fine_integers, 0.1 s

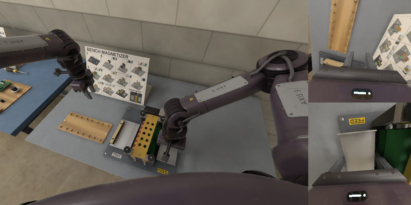R 303 -103 891, 0 0 -100, 41 91 0, 93. L 589 269 1002, 0 0 -100, 98 -19 0, 36. Base. Camera 130 -8 1508, 58 -7 -81, -12 -99 0
30284,-10284,89063,6637,30686,-44,9255,58869,26882,100230,-24254,-19949,20,3624,0,0,0

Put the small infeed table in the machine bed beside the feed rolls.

30273,-10309,89153,6656,30692,-92,10257,58852,26867,100233,-24245,-19941,3,3624,1,6,4
